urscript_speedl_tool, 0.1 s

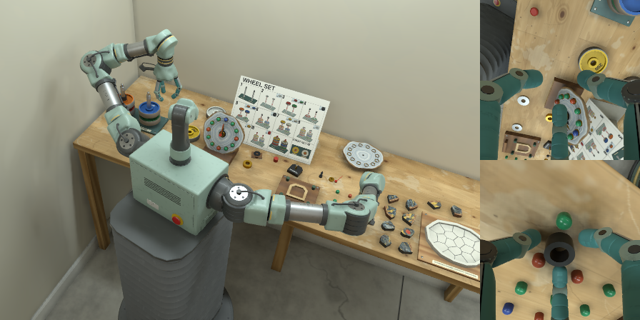R 599 1391 1102, 0 100 1, -94 0 35, 45, tips 0 -31 147, 27 15 147, -27 15 147. L -196 1097 1466, 0 100 0, -46 0 89, 42, tips 0 29 146, 25 -15 147, -25 -15 147. Base. Camera 1409, 7 70 71, 100 -10 0

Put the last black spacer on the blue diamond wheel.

speedl(in_tool([0.001, 0.001, 0.005, 0.00, 0.00, 0.00]), a=5) # right
rq_move(194) # right
set_thumb([0.000, 0.085, -0.005]) # right
set_index([-0.070, -0.050, 0.000]) # right
set_middle([0.070, -0.050, 0.000]) # right
speedl(in_tool([0.000, 0.000, 0.000, 0.00, 0.00, 0.00]), a=5) # left
rq_move(181) # left
set_thumb([0.000, 0.000, 0.000]) # left
set_index([0.000, 0.000, 0.000]) # left
set_middle([0.000, 0.000, 0.000]) # left
set_base([0.000, 0.000, 0.00])
